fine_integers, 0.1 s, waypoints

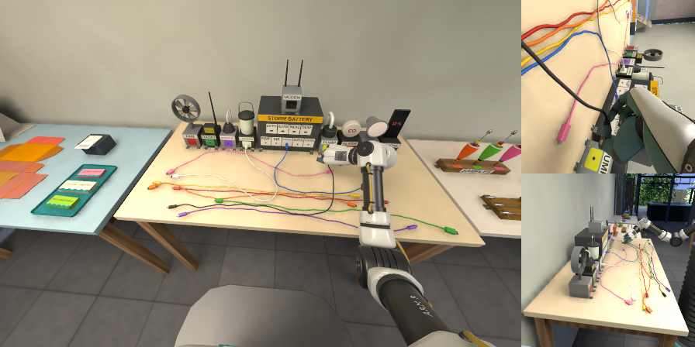R 658 -233 77, 73 -3 -68, 3 100 0, 2, tips 18 34 107, 18 57 109, 7 45 62, -11 43 55, -22 42 50. Base. Camera 96 2 582, 67 6 -74, 8 -100 -1
65767,-23251,7740,356,23193,-212,180,1791,3437,10698,1829,5722,10868,679,4512,6210,-1054,4340,5537,-2217,4184,5045,0,0,0

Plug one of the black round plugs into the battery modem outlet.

66149,-22082,7962,130,23214,-94,0,1888,4483,10104,2028,4570,10222,678,4514,6201,-1029,4314,5541,-2144,4102,5103,2,25,0
